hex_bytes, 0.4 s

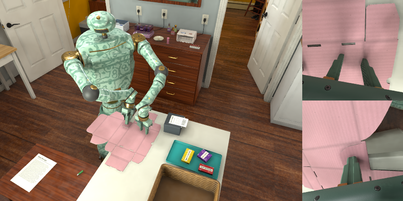R -176 1067 994, -17 92 -34, 40 38 83, 0. L -55 1073 924, 0 100 0, 75 0 -66, 40. Base. Camera 1088, -1 66 75, 100 1 0

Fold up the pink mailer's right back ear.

8068486C0800800800FFF800800800800800800A30800800800
